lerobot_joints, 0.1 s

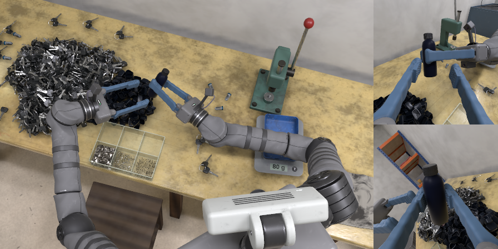R joints 25 35 -52 106 -49 -36 -41, 647 -99 966, 93 34 13, 35 -76 -55, 29. L joints 49 17 -34 66 -99 88 -104, 630 -23 986, -3 -97 -26, -99 6 -12, 56. Camera -55 242 2303, 36 -24 -90, -50 -87 3
{"right_j1.pos": 24.8, "right_j2.pos": 34.7, "right_j3.pos": -52.0, "right_j4.pos": 105.5, "right_j5.pos": -49.4, "right_j6.pos": -36.4, "right_j7.pos": -40.7, "right_grip.pos": 23, "left_j1.pos": 49.1, "left_j2.pos": 16.5, "left_j3.pos": -34.3, "left_j4.pos": 66.1, "left_j5.pos": -99.3, "left_j6.pos": 87.7, "left_j7.pos": -104.2, "left_grip.pos": 45}

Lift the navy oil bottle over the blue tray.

{"right_j1.pos": 25.6, "right_j2.pos": 37.1, "right_j3.pos": -53.5, "right_j4.pos": 105.7, "right_j5.pos": -50.4, "right_j6.pos": -36.1, "right_j7.pos": -43.6, "right_grip.pos": 0, "left_j1.pos": 56.1, "left_j2.pos": 13.7, "left_j3.pos": -39.9, "left_j4.pos": 56.1, "left_j5.pos": -98.2, "left_j6.pos": 95.8, "left_j7.pos": -118.1, "left_grip.pos": 45}
